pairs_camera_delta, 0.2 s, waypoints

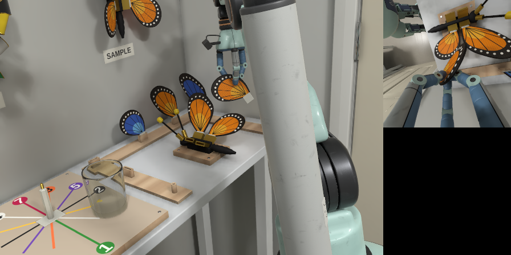R 128 -141 1167, 12 97 22, -10 -21 97, 0, tips 0 -9 146, 6 4 145, -6 4 145. Base. Camera 1445, -9 -92 -38

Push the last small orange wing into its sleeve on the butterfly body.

position x=-12 y=+7 z=-15 rotation rx=-4.1 ry=-5.3 rz=-6.5 grip=+9 thumb thumb_x=+0 thumb_y=+18 thumb_z=-11 index index_x=-18 index_y=-11 index_z=-14 middle middle_x=+18 middle_y=-12 middle_z=-14 | base forward=+0 left=+0 turn_left=+0.0
